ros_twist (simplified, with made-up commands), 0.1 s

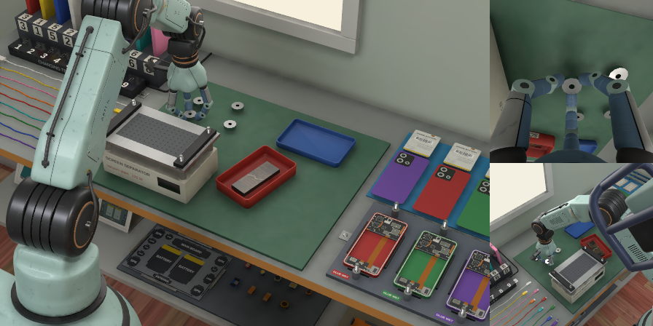R 536 130 40, 1 0 -100, 94 -33 1, 24, tips 0 -20 146, 18 10 146, -17 10 147. Base. Camera -679 -787 1222, 63 40 -66, 52 -85 -2

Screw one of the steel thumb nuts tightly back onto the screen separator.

twist: {linear: {x: -0.007, y: 0.000, z: 0.215}, angular: {x: 0.00, y: -0.01, z: 0.09}}
gripper: {position: 0.009}
thumb: {thumb_x: 0.000, thumb_y: 0.000, thumb_z: 0.000}
index: {index_x: 0.000, index_y: 0.000, index_z: 0.000}
middle: {middle_x: 0.000, middle_y: 0.000, middle_z: 0.000}
cmd_vel: {linear: {x: 0.000, y: 0.000}, angular: {z: 0.00}}
